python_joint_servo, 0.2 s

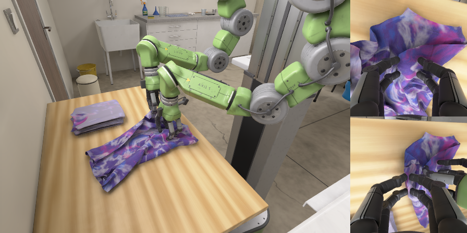R joints -1 -37 52 95 139 144 34, 352 -130 74, -2 26 -97, -8 96 26, 0, tips 19 -8 144, 18 8 143, -18 9 144, -18 -8 143. L joints -40 -27 48 83 46 -124 12, 335 -30 26, 3 -8 -100, -32 94 -9, 37, tips 18 26 147, 18 -26 147, -18 -27 147, -18 26 147. Torso joints 746. Base. Camera 508 552 518, -27 -78 -57, -95 32 1
right.servo_j([-0.012, -0.643, 0.912, 1.657, 2.428, 2.508, 0.602])
right.gripper.move(0.000)
right.move_thumb(0.019, -0.008, 0.144)
right.move_index(0.018, 0.008, 0.143)
right.move_middle(-0.018, 0.009, 0.144)
right.move_ring(-0.018, -0.008, 0.143)
left.servo_j([-0.696, -0.475, 0.839, 1.446, 0.795, -2.156, 0.208])
left.gripper.move(0.037)
left.move_thumb(0.018, 0.026, 0.147)
left.move_index(0.018, -0.026, 0.147)
left.move_middle(-0.018, -0.027, 0.147)
left.move_ring(-0.018, 0.026, 0.147)
torso.move(0.746)
base.move(0.000, 0.000, 0.000)

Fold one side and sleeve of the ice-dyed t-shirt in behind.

right.move_thumb(0.018, 0.013, 0.132)
right.move_index(0.018, -0.023, 0.124)
right.move_middle(-0.018, -0.023, 0.123)
right.move_ring(-0.018, 0.023, 0.124)
left.servo_j([-0.694, -0.485, 0.838, 1.455, 0.792, -2.151, 0.204])
left.gripper.move(0.011)
left.move_thumb(0.018, 0.011, 0.142)
left.move_index(0.018, -0.005, 0.139)
left.move_middle(-0.018, -0.006, 0.139)
left.move_ring(-0.018, 0.004, 0.139)
